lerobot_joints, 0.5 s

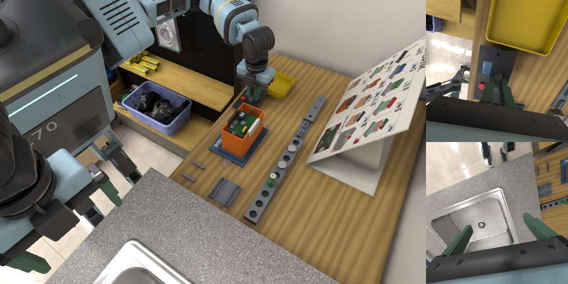R joints 137 26 -86 93 -67 103 -109, 461 -101 328, 0 0 -100, 0 100 0, 110. L joints -31 81 45 114 81 -84 -65, 338 518 42, 0 0 -100, 99 12 0, 13. Torso joints 441. Base. Camera 701 -58 692, -42 42 -80, 76 65 -6
{"right_j1.pos": 136.8, "right_j2.pos": 26.1, "right_j3.pos": -85.6, "right_j4.pos": 93.4, "right_j5.pos": -67.1, "right_j6.pos": 103.0, "right_j7.pos": -109.2, "right_grip.pos": 100, "left_j1.pos": -31.1, "left_j2.pos": 80.8, "left_j3.pos": 44.5, "left_j4.pos": 114.3, "left_j5.pos": 81.3, "left_j6.pos": -83.6, "left_j7.pos": -65.5, "left_grip.pos": 12, "t1.pos": 440.8, "forward.pos": 0.0, "left.pos": 0.0, "turn_left.pos": 0.0}

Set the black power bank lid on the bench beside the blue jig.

{"right_j1.pos": 136.7, "right_j2.pos": 26.1, "right_j3.pos": -85.6, "right_j4.pos": 93.4, "right_j5.pos": -67.1, "right_j6.pos": 103.0, "right_j7.pos": -109.2, "right_grip.pos": 100, "left_j1.pos": -31.9, "left_j2.pos": 81.3, "left_j3.pos": 42.1, "left_j4.pos": 114.3, "left_j5.pos": 79.9, "left_j6.pos": -80.3, "left_j7.pos": -65.1, "left_grip.pos": 0, "t1.pos": 440.8, "forward.pos": 0.0, "left.pos": 0.0, "turn_left.pos": 0.0}
